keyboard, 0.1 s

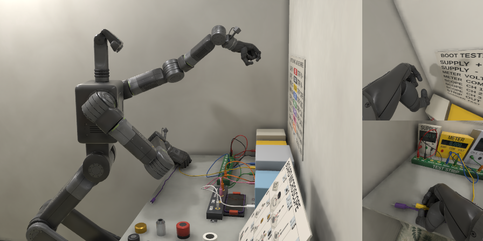R -24 592 1651, 10 87 48, 97 3 -25, 6, tips 18 30 106, 18 60 108, 6 44 75, -10 40 66, -21 39 60. L 345 80 1577, 43 90 -12, -78 30 -55, 12, tips 17 -28 106, 17 -67 108, 6 -43 74, -10 -40 66, -22 -39 59. Base. Camera 1339, -1 21 98, 100 5 0

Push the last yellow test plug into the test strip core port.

R> x2 index -1 -1 0 L> x1
